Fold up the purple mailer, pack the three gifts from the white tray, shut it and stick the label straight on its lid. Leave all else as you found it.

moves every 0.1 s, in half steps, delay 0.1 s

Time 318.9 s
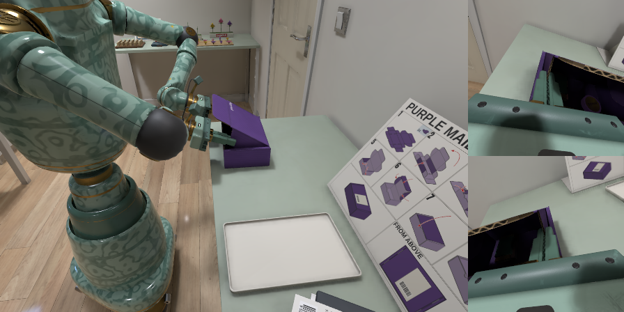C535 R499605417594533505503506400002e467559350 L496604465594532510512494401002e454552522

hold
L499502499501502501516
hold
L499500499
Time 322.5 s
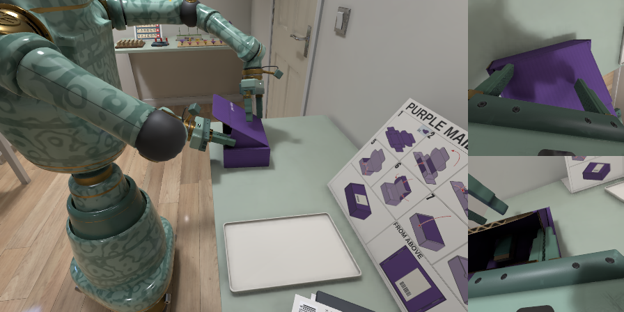C535 R499605417594534504502505400002e467559350 L517602448504592461464465413109e463527512

R503496500502492496500
R494494500501484499500e500484477
R460490496500474500500e485496453
R434478486499470501500e472502430
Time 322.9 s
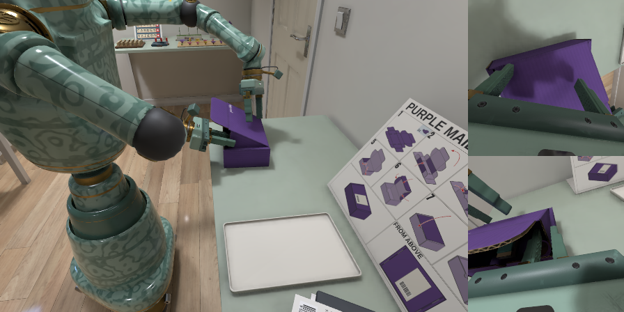C535 R496604416593533515514506401018e466557345 L516603448504592461464465414109e463527512

R450478459497482514500e472484419
R482482437495496527500e480454419 L497518500500500503500
R487482432494502534500e485438426 L497524500511500503500
R477480442494504537500e484442440 L497532497524498505500
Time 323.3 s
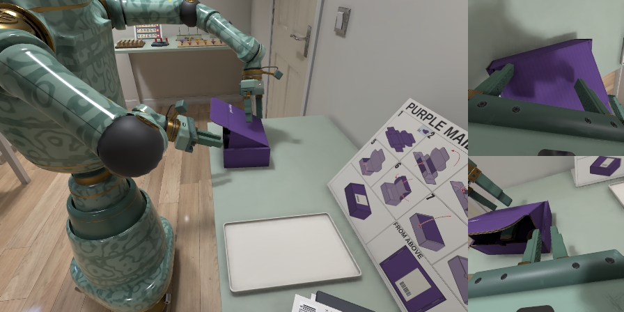C535 R488599405585549521520506402018e461549328 L516604448504594466464469412109e464526510

R466488482494506537500e502466484 L499534496531498506500
R463498525494506537500e523492536 L500534497532498505500
R469508555491506537500e541502566 L500532500530500502500
R477514569491504537500e544502583 L500528500525500503500
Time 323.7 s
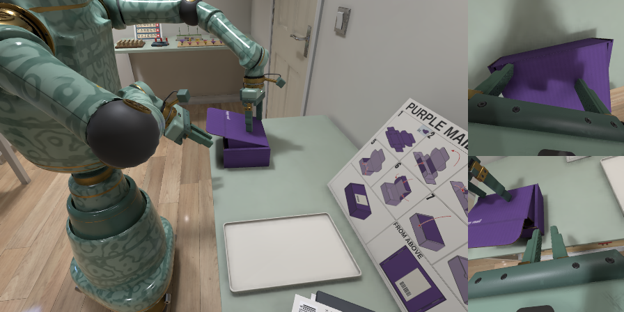C535 R480598407569571515515506401018e465545332 L516609447501600492465493407109e466524495

R483514575494504537500e541496586 L500518500514500503500
R484514576494504537540e535490586 L500510500503500500500
R486514575494504537540
R486514575495504535540
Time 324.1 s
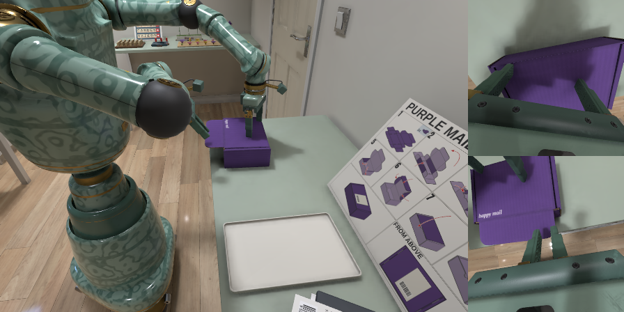C535 R477601424548588508511504401047e473544351 L516610447500600499465499406109e466525490

R487514573495504535540 L500506500
R489512572492504535532
R490510556492504535500
R494506537495502532500
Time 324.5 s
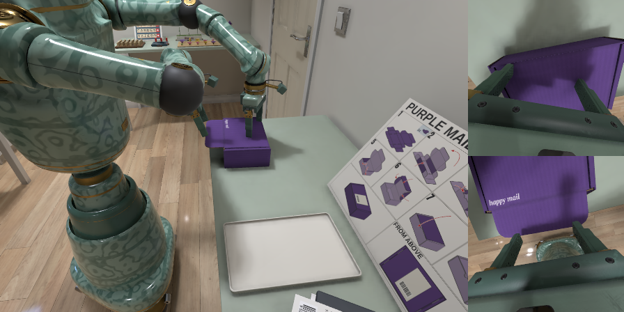C535 R475604439523597501507500400090e475543367 L516610447500600498465498406109e466525490

R497504517498502521500
R498502504
hold
hold
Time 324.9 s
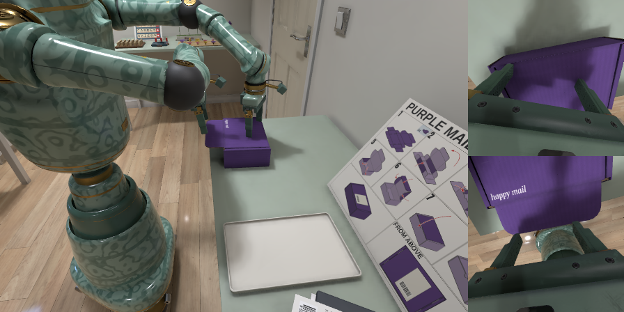C535 R474604441514599500506499400090e475543370 L516610447500600498465499406109e466525490

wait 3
R501500499
hold
hold
R507528502 L500510500
R510554502500502500500 L500514500500504500500
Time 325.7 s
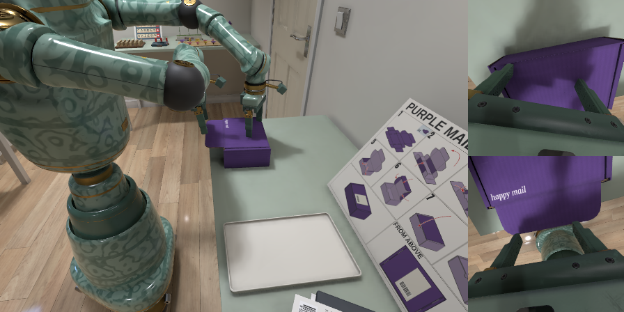C535 R475607441514599500506499400090e474545370 L516610447500600498465499406109e466526490

R506554500
R501544499
R499542499
R499542499500500500500
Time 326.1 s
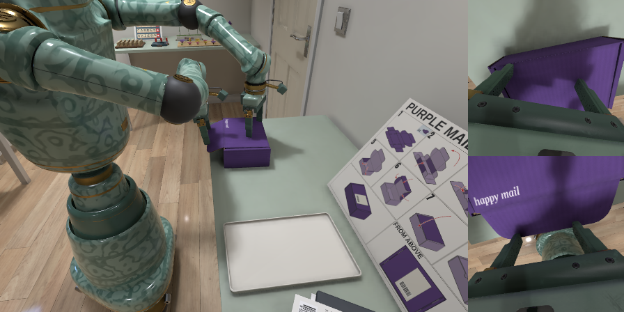C535 R475616441514599501505500400090e472552370 L516610447499600498464498407109e466526490

R504540499500500494500
R508538500500500486500
R511532500502500479500
R518516502503500475500 L499514501499502499500
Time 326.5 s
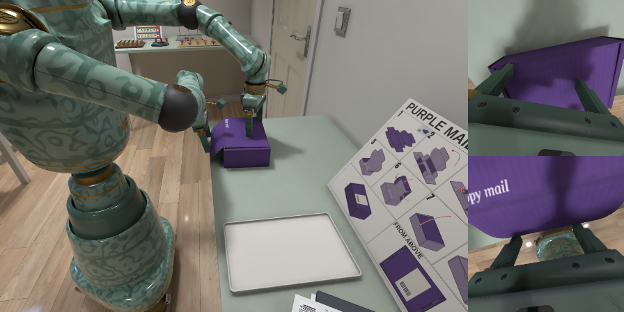C535 R476624442524597501504500400090e470556371 L516610447499600498464498407109e466526490

R524500499502500476500 L499508501486502497500
R528486501500500480500 L500498503470502498500
R527472502499500487500 L497494506462500501500
R521462502500500494500 L493492504460500502500
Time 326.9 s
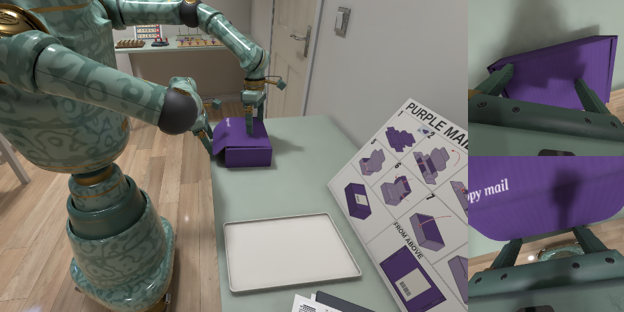C535 R480622441536593501505499400090e470556371 L517607447502598482463484409109e466525500

R518454502 L491492505462500501500
R521448502 L493496504466498502500
R524450502500500503500 L493504504477498505500
R528458503501500507500 L493512501489498505500
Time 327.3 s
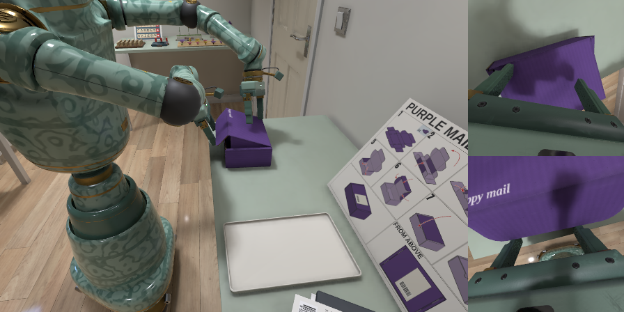C535 R483613442536593501505499400090e473550370 L517603448504592461461466414109e463528512

R532468502501502513500
R535476502501502516500
R534486504500500517500
R530494502500500517500 L489524500498498507500
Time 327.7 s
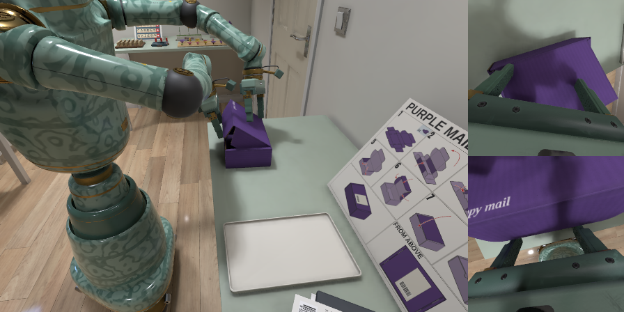C535 R489609442524597501505500400090e474547370 L517602448505592461461466414109e463528513

R518496502500502511500 L490532498510498507500
R507494502500502508500 L490540496522498509500
R500492500 L492542494527496508500
R497494500 L493542496527496505500
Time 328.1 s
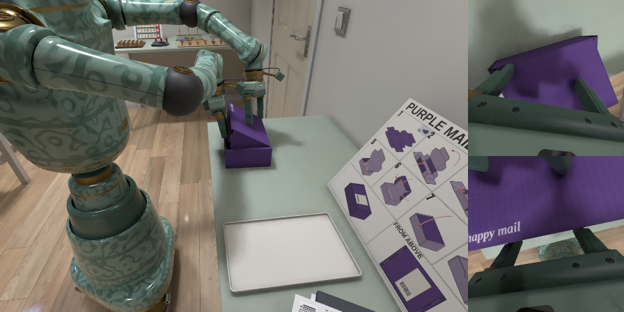C535 R490609442517599500505499400090e474547371 L517606448503597475462478410109e465526505

R489494500 L497532497523498503500
R480490500 L496530498520498503500
R470486498502502496500 L499528499518498505500
R458482496502500493500 L499524499517498503500
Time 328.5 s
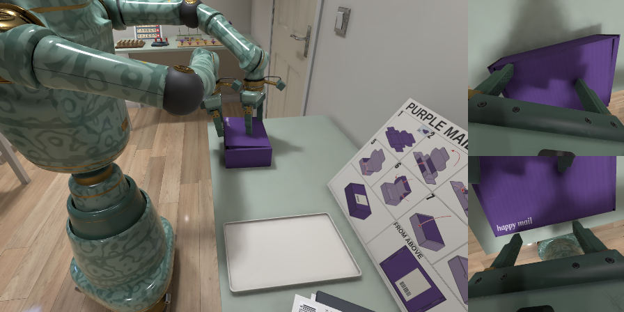C535 R487607442518598501505500400090e474546370 L516610447502600493463494407109e466526496

R458476485500500494500 L497520500516498502500
R467476474 L497516500514500503500e499508465
R481484480 Le501506475
hold
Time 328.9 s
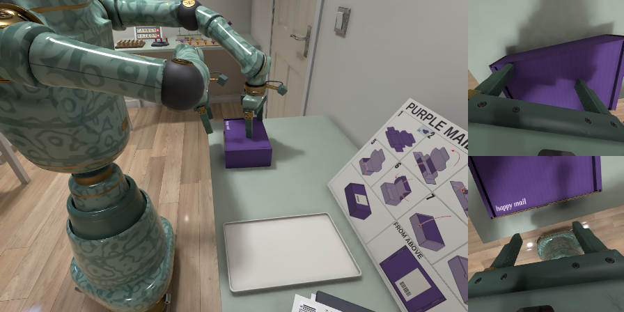C535 R478602438521598501505500400090e475542366 L517611447500600503463503407109e466526487

hold
hold
R519494457490492493460e499494470 L497500500
R537488412481482485460e498484441 L497482503507498499460
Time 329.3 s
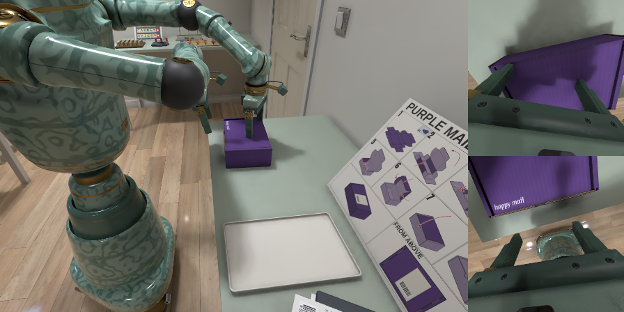C535 R480602434523597498507497400069e475541364 L516611447499600502463502407110e466526487

R542486393476480481465e494478431 L498458507504488493460
R539488396476480481500e492480431 L498442516499476487460
R538488398475480482500e486486430 L498438521496472484460
R539492396474480481500 L500442520495472486462
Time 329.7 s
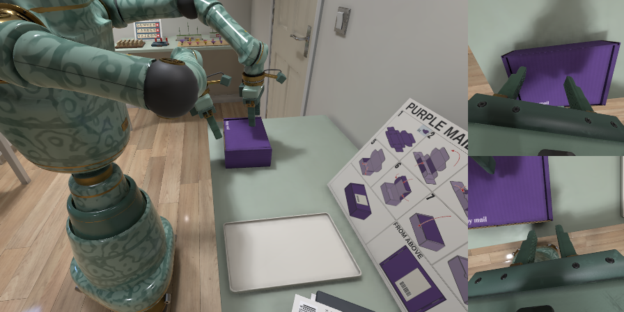C535 R488599411537592487521478405034e473537347 L516600450507600503478504403038e466514493

R539492393475480480500 L500442517495472486500e489454538
R533492393475480482500 L498444516495472486500e486462541
R530494396475480482500 L498454513493474487500
R530494396475480480500 L498470510495476489500
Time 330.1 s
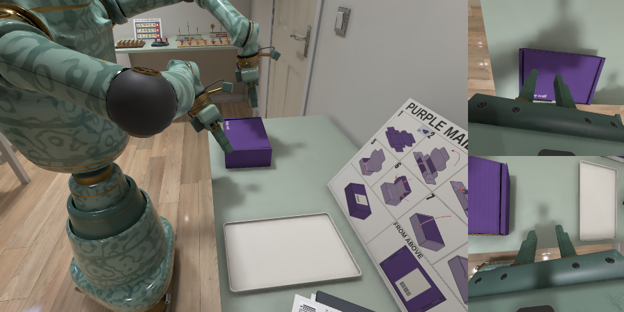C535 R496598389552582478531458415034e466536330 L516588453517598501499501400030e463505501

R526496394475482480500 L500486506497484491500
R523496394475482482500
R522496396475480482500
R519496396476480481500
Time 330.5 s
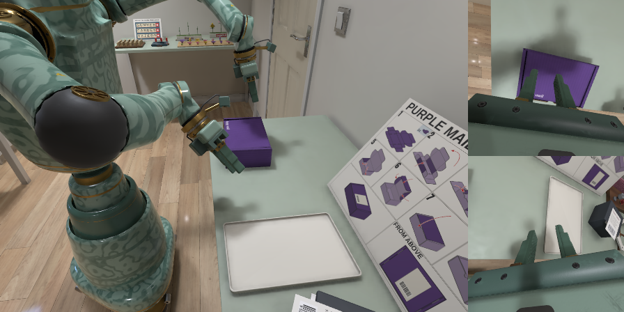C535 R502597365567569474536439430034e452536313 L516586454521598501506500400030e462502502

R515498397476480481500e422486433 L499498499
R512498397475478480500e419484442
R509498397475478480500e413486447
R508500395476480481500
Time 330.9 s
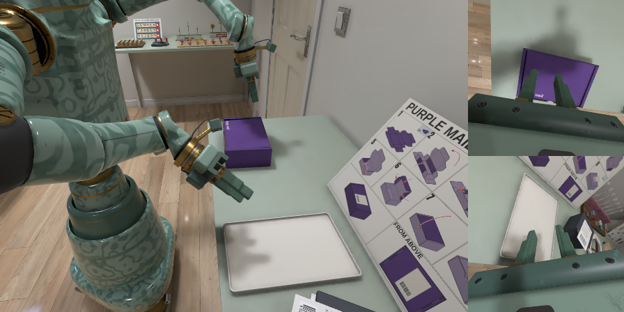C535 R505597343580554474536422448034e434533299 L516586453521598501506500400030e462502502

R506500397476480481500
R502500398476480481500 L499500501
R501500400476480481500
R501502400476478481500
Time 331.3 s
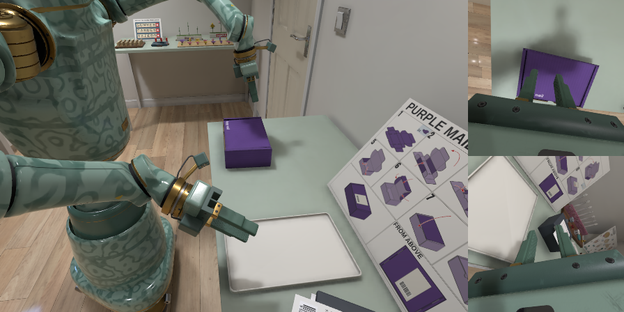C535 R506597320590538479530410468034e416531292 L516586454521598501506500400030e462502502

R498502400476478481500
R496504404478480483500
R496506421481484485500
R497506439485486490500
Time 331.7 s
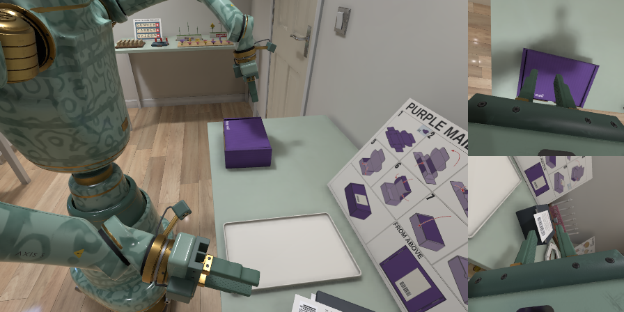C535 R506599299597523488521403487034e409530291 L516586454521598501506500400030e462502502

R499502467492492494500
R497500491497498497500
hold
R500498503
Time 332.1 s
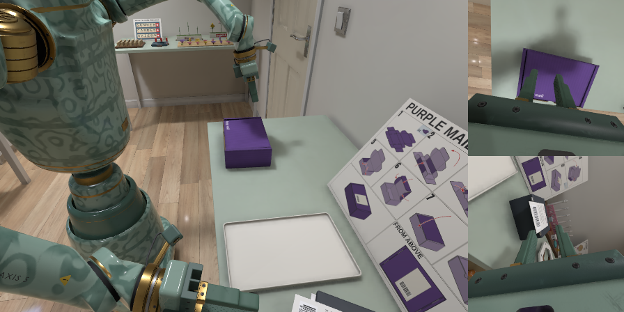C535 R505599294598520491519402492034e409530291 L516586454521598501506500400030e462502502

hold
hold
R501496501
hold
hold
